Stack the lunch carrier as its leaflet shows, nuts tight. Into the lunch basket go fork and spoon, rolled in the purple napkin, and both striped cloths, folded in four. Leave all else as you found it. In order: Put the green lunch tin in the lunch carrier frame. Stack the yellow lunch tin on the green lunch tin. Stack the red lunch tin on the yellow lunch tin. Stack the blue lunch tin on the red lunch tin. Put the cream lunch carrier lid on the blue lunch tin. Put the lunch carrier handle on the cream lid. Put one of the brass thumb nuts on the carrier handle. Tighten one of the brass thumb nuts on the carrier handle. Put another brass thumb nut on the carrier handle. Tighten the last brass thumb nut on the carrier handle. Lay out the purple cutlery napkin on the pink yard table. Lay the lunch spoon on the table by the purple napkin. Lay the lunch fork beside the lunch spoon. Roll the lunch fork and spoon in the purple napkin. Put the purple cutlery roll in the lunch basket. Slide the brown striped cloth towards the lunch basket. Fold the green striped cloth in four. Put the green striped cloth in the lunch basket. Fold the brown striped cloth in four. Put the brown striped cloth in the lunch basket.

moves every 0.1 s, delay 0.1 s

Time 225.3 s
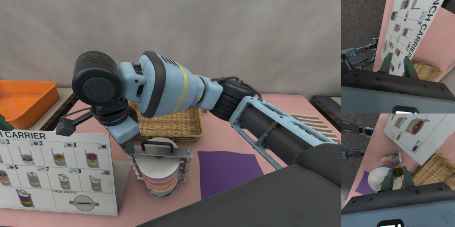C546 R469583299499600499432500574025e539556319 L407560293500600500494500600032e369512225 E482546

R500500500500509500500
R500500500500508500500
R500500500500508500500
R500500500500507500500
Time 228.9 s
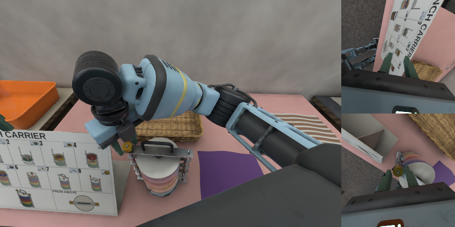C546 R469583299499600499568501574040e537561318 L407560293500600500494500600032e369512225 E482546

hold
hold
R500500500500500500460
hold
hold
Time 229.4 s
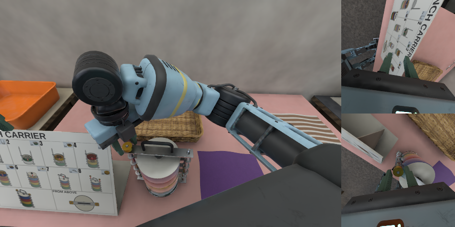C546 R469583299499600499567501574028e537561318 L407560293500600500494500600032e369512225 E482546

hold
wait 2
R500500500500502500500e501497501
R500500500500504500500e502493502
R500500500500504500500e503492503
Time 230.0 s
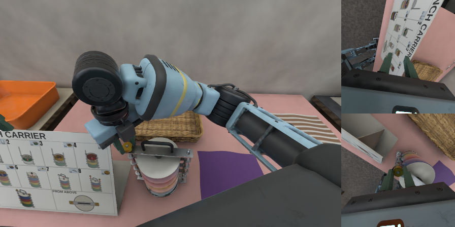C546 R469583299499600500568501573026e538560318 L407560293500600500494500600032e369512225 E482546

R500500500499504500500e503492502
R500501500499504500500e503492502
R500500500500504500500e503492502
R500500500500505500500e502493502
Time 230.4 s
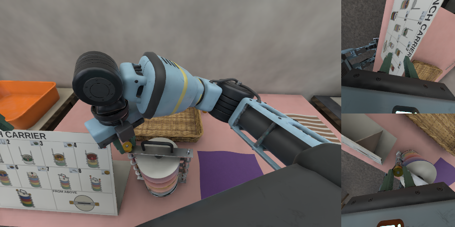C546 R469583299499600499573501568025e539556319 L407560293500600500494500600032e369512225 E482546

R500501500500505500500e502493502
R500501500500505500500e503492502
R500500499500506500500e503492502
R500500499499506500500e502492502
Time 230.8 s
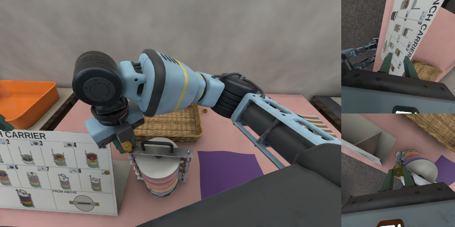C546 R469583299499600500577501564025e540553320 L407561293500600500494500600032e369512225 E482546

R500501500499506500500
R500501500500505500500e502495501
R500500500500505500500e502495500
Re501497500
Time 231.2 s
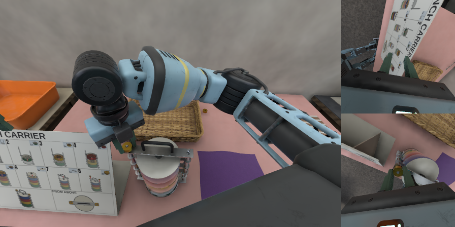C546 R469583299499600500580501560025e541550320 L407560293500600500494500600032e369512225 E482546

R500500500500504500500
R500500500500504500500
R500501500500504500500e501496501
R500501500499504500500e501495501
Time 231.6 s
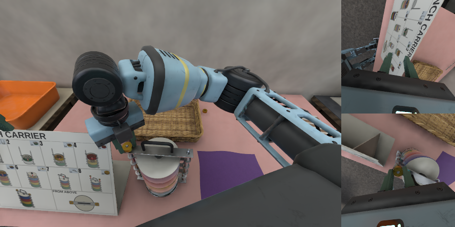C546 R469583299499600500582501558026e541549321 L407561293500600500494500600032e369512225 E482546

Re501497500
R499500500500504500500
hold
R500500500500503500500
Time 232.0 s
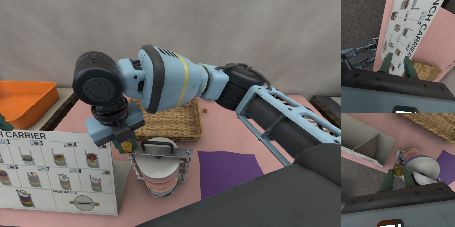C546 R469584299500600499583501555026e541547321 L407561293500600500494500600032e369512225 E482546

R500500500500503500500e502496501
hold
hold
R500500500499503500516
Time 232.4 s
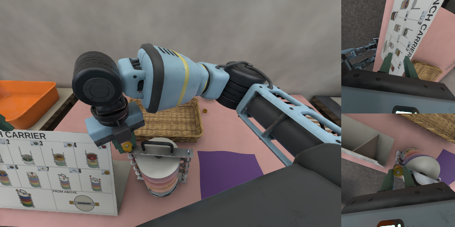C546 R469583299500600500584501554026e542546321 L407561293500600500494500600032e369512225 E482546

hold
R500500500500502500500
hold
hold
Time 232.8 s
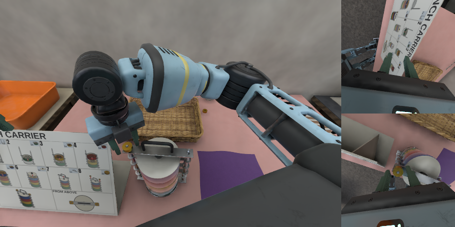C546 R469583299500600499585501552042e542546321 L407561293500600500494500600032e369512225 E482546

hold
R500492499500499500500e501488501
R500483500500498500500e502475501
R501475501501497500500e505466500
